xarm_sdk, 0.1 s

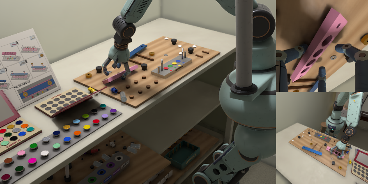R 499 213 40, 32 -11 -94, 95 0 32, 66, tips 0 -42 146, 35 21 147, -35 21 147. Base. Camera -527 1275 779, 56 -66 -50, -77 -64 -1
arm.set_servo_cartesian([499.2, 212.5, 40.1, 161.1, 6.1, 88.2])
arm.set_gripper_position(397)
arm.move_thumb(0.0, -41.8, 146.3)
arm.move_index(35.2, 20.5, 146.9)
arm.move_middle(-35.4, 20.6, 146.6)
base.move(0.0, 0.0, 0.0)

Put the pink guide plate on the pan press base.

arm.set_servo_cartesian([497.3, 212.5, 38.7, 164.7, 5.1, 88.3])
arm.set_gripper_position(456)
arm.move_thumb(0.0, -48.9, 146.3)
arm.move_index(38.0, 22.2, 146.7)
arm.move_middle(-38.2, 22.4, 146.4)
